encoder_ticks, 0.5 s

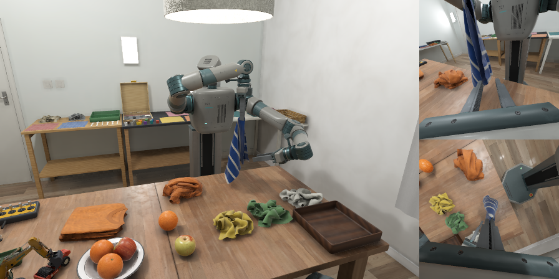R joints 112 13 -79 94 113 -103 -150, 519 18 393, 0 0 -100, -83 56 0, 2. L joints 74 22 -73 55 137 -112 -100, 580 90 179, -76 -53 -37, -57 82 0, 37. Torso joints 631. Base. Camera 1730 -536 712, -91 28 -32, 30 96 0
3328,2194,1147,3118,3337,872,343,2,2887,2300,1218,2674,3612,770,912,37,631,0,0,2048

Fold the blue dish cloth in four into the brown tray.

3328,2194,1147,3117,3337,872,342,1,2846,2335,1213,2831,3617,873,967,33,631,0,0,2048
